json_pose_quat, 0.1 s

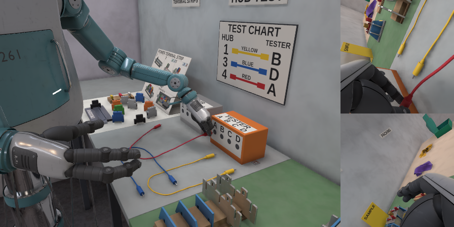R 408 -141 323, 53 84 -10, 83 -54 -10, 96, tips 15 -12 123, 21 106 124, 4 106 125. L 457 432 69, 29 32 -90, -73 68 0, 2, tips 15 -35 125, 16 -59 126, 7 -45 64. Base. Camera 609 -445 512, -30 87 -38, 95 32 -2
{"right": {"position": [0.408, -0.141, 0.323], "rotation": [0.352, -0.668, -0.324, -0.570], "gripper": 0.096, "thumb": [0.015, -0.012, 0.123], "index": [0.021, 0.106, 0.124], "middle": [0.004, 0.106, 0.125]}, "left": {"position": [0.457, 0.432, 0.069], "rotation": [0.201, -0.390, 0.894, 0.089], "gripper": 0.002, "thumb": [0.015, -0.035, 0.125], "index": [0.016, -0.059, 0.126], "middle": [0.007, -0.045, 0.064]}, "base": [0.000, 0.000, 0.000]}

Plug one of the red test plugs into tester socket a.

{"right": {"position": [0.408, -0.141, 0.322]}, "left": {"position": [0.460, 0.435, 0.069], "rotation": [0.200, -0.391, 0.894, 0.088], "gripper": 0.001, "thumb": [0.016, -0.044, 0.122], "index": [0.017, -0.049, 0.123]}}
